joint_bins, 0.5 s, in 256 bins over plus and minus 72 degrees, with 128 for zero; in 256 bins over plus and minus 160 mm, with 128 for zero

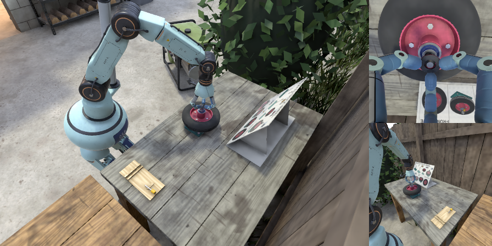R joints -17 19 98 -4 54 -23, 461 144 987, 1 0 -100, 74 67 1, 24, tips 0 -23 133, 19 12 133, -14 8 132. Torso joints 250. Base. Camera 626 -674 1769, -20 64 -74, 95 32 2

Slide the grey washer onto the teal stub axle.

128 130 130 128 124 128 17 128 128 128 128 128 128 128 128 128 128 128 128 128
